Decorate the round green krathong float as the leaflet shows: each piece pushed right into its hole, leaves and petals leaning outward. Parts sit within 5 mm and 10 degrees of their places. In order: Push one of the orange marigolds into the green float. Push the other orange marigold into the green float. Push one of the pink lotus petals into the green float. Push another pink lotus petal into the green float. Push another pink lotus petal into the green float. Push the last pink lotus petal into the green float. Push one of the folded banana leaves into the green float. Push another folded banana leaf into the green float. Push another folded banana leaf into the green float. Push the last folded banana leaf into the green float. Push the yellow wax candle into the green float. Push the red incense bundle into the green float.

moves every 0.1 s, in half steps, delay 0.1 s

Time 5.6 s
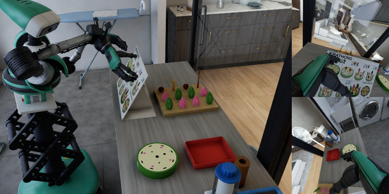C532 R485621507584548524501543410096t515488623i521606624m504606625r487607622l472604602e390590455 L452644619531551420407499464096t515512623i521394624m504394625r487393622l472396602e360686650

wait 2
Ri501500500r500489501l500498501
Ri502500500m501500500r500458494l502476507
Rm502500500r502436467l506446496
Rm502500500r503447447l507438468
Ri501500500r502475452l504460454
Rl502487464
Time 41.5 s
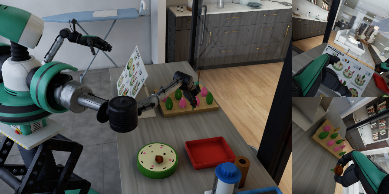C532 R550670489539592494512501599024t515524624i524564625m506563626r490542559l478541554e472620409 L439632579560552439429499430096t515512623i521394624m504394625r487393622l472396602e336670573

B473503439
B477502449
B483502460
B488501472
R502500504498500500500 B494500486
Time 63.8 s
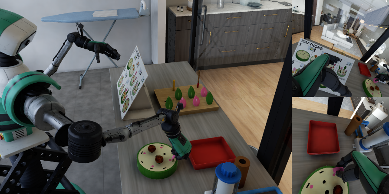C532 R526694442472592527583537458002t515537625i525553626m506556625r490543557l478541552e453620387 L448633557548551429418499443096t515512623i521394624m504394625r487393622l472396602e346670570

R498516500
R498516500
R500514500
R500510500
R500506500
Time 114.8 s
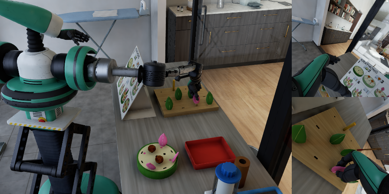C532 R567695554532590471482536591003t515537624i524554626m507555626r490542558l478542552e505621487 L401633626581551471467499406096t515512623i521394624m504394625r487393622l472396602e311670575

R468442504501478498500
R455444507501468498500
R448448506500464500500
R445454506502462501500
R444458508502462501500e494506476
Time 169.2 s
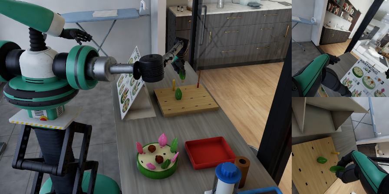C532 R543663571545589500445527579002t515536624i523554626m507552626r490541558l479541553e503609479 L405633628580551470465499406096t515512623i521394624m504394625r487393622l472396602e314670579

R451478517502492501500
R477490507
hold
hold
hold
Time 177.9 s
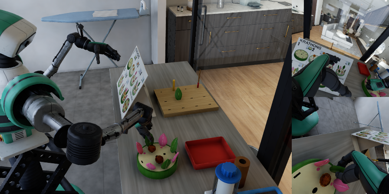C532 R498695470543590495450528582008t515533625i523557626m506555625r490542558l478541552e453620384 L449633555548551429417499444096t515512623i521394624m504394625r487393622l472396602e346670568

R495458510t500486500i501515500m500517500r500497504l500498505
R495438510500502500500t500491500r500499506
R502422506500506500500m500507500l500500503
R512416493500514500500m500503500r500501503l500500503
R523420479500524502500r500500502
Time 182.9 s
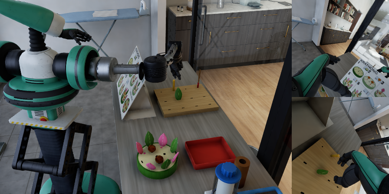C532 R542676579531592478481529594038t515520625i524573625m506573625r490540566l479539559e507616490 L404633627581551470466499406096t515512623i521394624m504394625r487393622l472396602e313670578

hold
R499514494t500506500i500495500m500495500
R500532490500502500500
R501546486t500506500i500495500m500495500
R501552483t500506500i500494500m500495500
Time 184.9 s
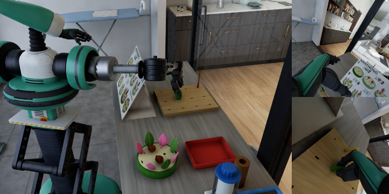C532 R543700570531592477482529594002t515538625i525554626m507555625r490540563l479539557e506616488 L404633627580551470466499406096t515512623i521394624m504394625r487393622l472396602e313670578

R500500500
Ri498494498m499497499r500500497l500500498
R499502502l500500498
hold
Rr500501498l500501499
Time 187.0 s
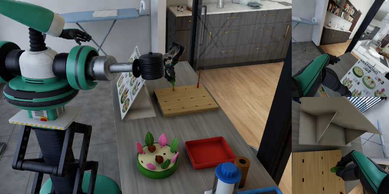C532 R531672567536593511417527549002t514538625i525554626m506556626r490541557l478541552e503607479 L404633627581551470466499406096t515512623i521394624m504394625r487393622l472396602e313670578

R467460486499444502500
R465460486499446502500
R462462487499454502500
R465466486499466502500
R478478489499482502500
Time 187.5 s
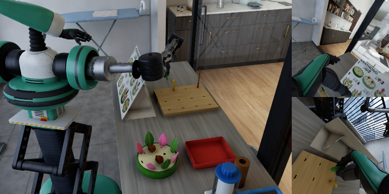C532 R522661564527593525404525509002t515538625i525554626m506556626r490542558l478541552e502607477 L404633627580551470466499406096t515512623i521394624m504394625r487393622l472396602e313670578

hold
hold
R502502501500500500500
hold
hold
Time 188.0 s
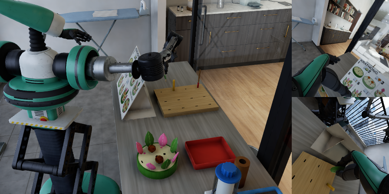C532 R521660564526593526403525506002t515538625i525554626m506556626r490542558l478541552e502607477 L404633627580551470466499406096t515512623i521394624m504394625r487393622l472396602e313670578

B497500493
B491501481
B485501469
B480502457
B475503446
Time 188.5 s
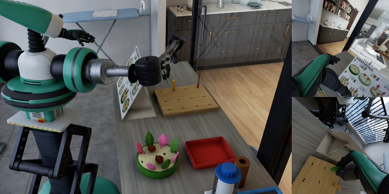C532 R524661546528593523404525515002t515538625i525554626m506556626r490542558l478541552e498607461 L413633619577551463458499409096t515512623i521394624m504394625r487393622l472396602e318670578

B470503437
B467503431
B466504427
B465505425
B465504426
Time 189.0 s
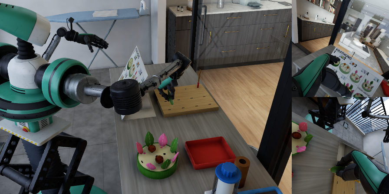C532 R522661489533593515411525539002t515538625i525554626m506556626r490542558l478541552e475607415 L435633589565552444436499424096t515512623i521394624m504394625r487393622l472396602e332670574

B467504430
B470504436
B474503444
B479502454
B484501466
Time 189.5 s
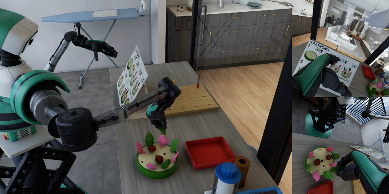C532 R509660443536593508423525558002t515538625i525554626m506556626r490542558l478541552e446607381 L446632560551551431420499440096t515512623i521394624m504394625r487393622l472396602e344670569

R502500504 B490500479
hold
hold
hold
hold
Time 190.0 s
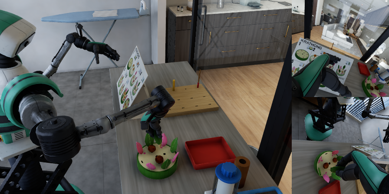C532 R506661436536593506425525561002t515538625i525554626m506556626r490542558l478541552e441607376 L448633555548551429418499443096t515512623i521394624m504394625r487393622l472396602e345670567

hold
hold
hold
hold
R490510505500494500500
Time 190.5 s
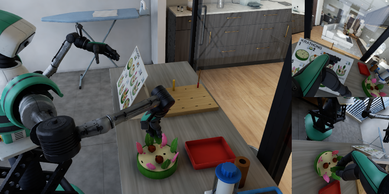C532 R506660436536593506425525561002t515538625i525554626m506556626r490542558l478541552e441607376 L448633555548551429418499443096t515512623i521394624m504394625r487393622l472396602e345670567

R479518509500486500500
R475520508500476500500
R475520508500470500500
R477518508500466502500
R477516506500462502500
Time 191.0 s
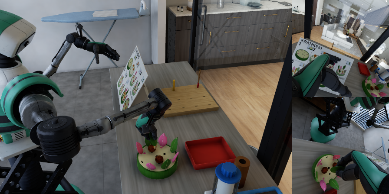C532 R500666439533593514413525542002t515538625i525554626m506556626r490542558l478541552e442608376 L448633555548551429418499443096t515512623i521394624m504394625r487393622l472396602e345670567

R479516507500462502500
R481516507500462502500
R484514505500462502500
R484514505500462500500
R483516507500464500500
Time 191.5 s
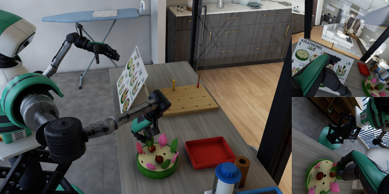C532 R495670441524593526403523508002t515538625i525554626m506556626r490542558l478541552e445610378 L448633555548551429418499443096t515512623i521394624m504394625r487393622l472396602e345670567

R485516507500464502500
R486516505498462502500
R486518505498462502500
R485522507500464500500
R488526505500468500500
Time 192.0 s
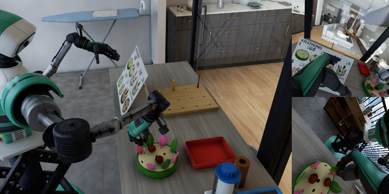C532 R490675443513594532406522474002t515538625i525554626m506556626r490542558l478541552e449613381 L448633555548551429418499443096t515512623i521394624m504394625r487393622l472396602e345670567

R490532503498474500500
R494534502498482500500
R498522502
hold
hold
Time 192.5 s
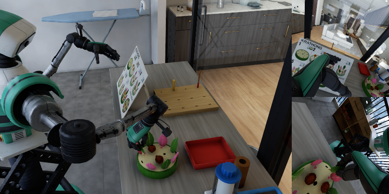C532 R489682443508594533410521461002t515538625i525554626m506556626r490542558l478541552e451615382 L448633555548551429418499443096t515512623i521394624m504394625r487393622l472396602e345670567

hold
hold
hold
R498498498
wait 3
R496508498502504502500
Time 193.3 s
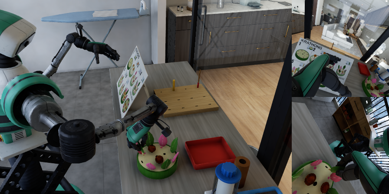C532 R489681443508594533410522461002t515538625i525554626m506556626r490542558l478541552e450615382 L448633555548551429418499443096t515512623i521394624m504394625r487393622l472396602e345670567

R494518496502508502500
R494526494502508502500
R494528496502506502500
R498526498
R500520498500502500500
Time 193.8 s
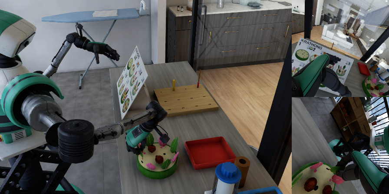C532 R487687442508594534408520467002t515538625i525554626m506556626r490542558l478541552e450615381 L448633555548551429418499443096t515512623i521394624m504394625r487393622l472396602e345670567

R498512500
hold
hold
hold
R502500500
R502502500500502500500
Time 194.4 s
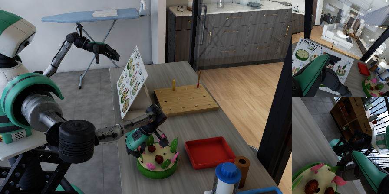C532 R487689442509594534408520467002t515538625i525554626m506556626r490542558l478541552e450615382 L448633555548551429418499443096t515512623i521394624m504394625r487393622l472396602e345670567

R500506500
R500508500
hold
R500502500
hold
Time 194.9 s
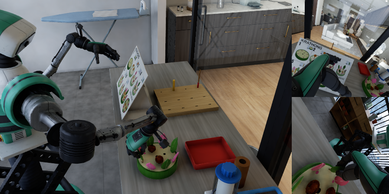C532 R488691442509594534407520468002t515538625i525554626m506556626r490542558l478541552e450615382 L448633555548551429418499443096t515512623i521394624m504394625r487393622l472396602e345670567

hold
R498504500
R498512500500502498500
R500516500
R500514500
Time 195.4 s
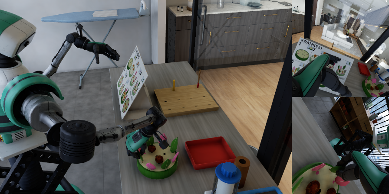C532 R487693442510594534407521469002t515538625i525554626m506556626r490542558l478541552e450615382 L448633555548551429418499443096t515512623i521394624m504394625r487393622l472396602e345670567

R500514500
R500512500
hold
hold
R500498500t503508497i498495498
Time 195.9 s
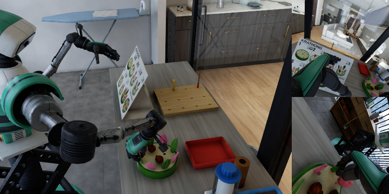C532 R487695442510594534407521469002t515538625i525554626m506556625r490542558l478541552e451616382 L448632555548551429418499443096t515512623i521394624m504394625r487393622l472396602e345670567

R500496500t501503499i499498499m500499499
R498494500t500499500i500501500m500501500
R498494500t500499500i500501500m500502500
R498492500t500498500i500502500m500502500
R496488498t500498500i500502500m500503500
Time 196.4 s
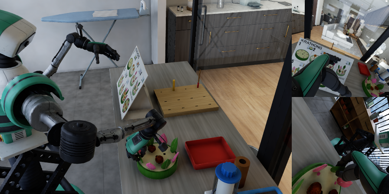C532 R487694442510594534407521469005t515536625i525556626m506557625r490542558l478541552e450615382 L448633555548551429418499443096t515512623i521394624m504394625r487393622l472396602e345670567

R492474495t500495500i500506500m500505500r500500501l500499501
R490456495t500491499i500510499m500510500r500500503
R492434495500502500500t500487499i499514499m500514500r500499504l501497503
R496416498500508502500t500487499i499514499m500514500l501499505
R508408501500522504500i500509500m500508500
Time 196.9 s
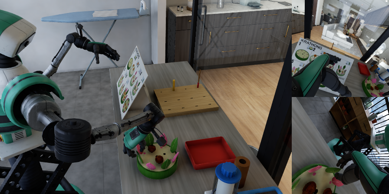C532 R486682441511594534407521470028t515526625i524568625m507570625r490541561l479539554e446611379 L448633555548551429418499443096t515512623i521394624m504394625r487393622l472396602e345670567

R522408504500534504500i500504500m500502500r500500502
R534428506500546506500r500500502l500500502
R541450509500554506500r500500502l500500502
R545468509500554506500r500500502
R547480509502554506500r500500502
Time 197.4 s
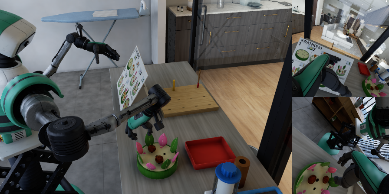C532 R494663442519594527402517508040t515519624i524574625m507574625r490541564l479539559e447611379 L448633555548551429418499443096t515512623i521394624m504394625r487393622l472396602e345670567

R547490511504556506500
R547496511504556506500r500499501
R547500509504554504500r500499501
R547504509504554504500
R549508512504554504500
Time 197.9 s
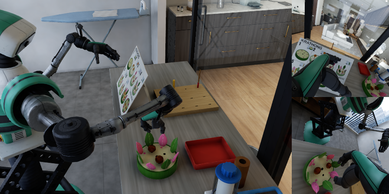C532 R507662445525595517418512556040t515519624i524574625m507574625r490540566l479539559e449613381 L448633555548551429418499443096t515512623i521394624m504394625r487393622l472396602e345670567

R549510512504554504500
R551512512504554502500
R553516512506556502500
R553518512506556502500
R555520512506554500500
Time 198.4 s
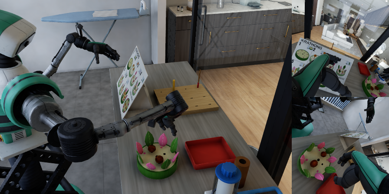C532 R521665447527596506457506590040t515519624i524574625m507574625r490540566l479539559e451615383 L448633555548551429418499443096t515512623i521394624m504394625r487393622l472396602e345670567

R559522512506554500500
R561522512506552500500
R559520512504544498500
R551516512504532498500
R531508508502518498500
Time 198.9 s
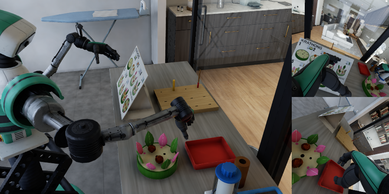C532 R537671450527596498502502600040t515519624i524574625m507574625r490540566l479539559e456620387 L448633555548551429418499443096t515512623i521394624m504394625r487393622l472396602e345670567

R512502503
hold
hold
hold
hold
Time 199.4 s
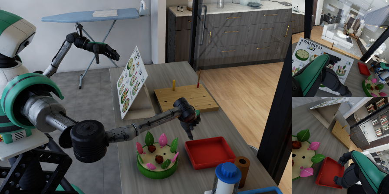C532 R540672451527596497507501600040t515519624i524574625m507574625r490540566l479539559e456621388 L448633555548551429418499443096t515512623i521394624m504394625r487393622l472396602e345670567

hold
R498502498
hold
R500500500
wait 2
B501500503
